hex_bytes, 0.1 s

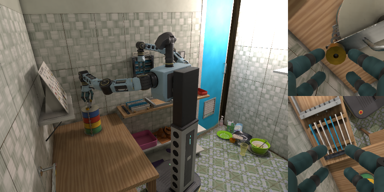R -37 367 1574, 0 100 -1, 8 -1 -100, 22, tips 19 -19 131, 19 19 131, -19 19 131, -19 -19 131. L -509 561 1394, 0 100 0, -28 0 -96, 30, tips 19 23 131, 19 -23 131, -19 -23 131, -19 23 131. Base. Camera 817, -2 37 93, 100 5 0

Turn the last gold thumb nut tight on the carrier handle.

800800800800800800CCC800800800800800800800800800800800800800800800800800800BBB800800800800800800800800800800800800800800800
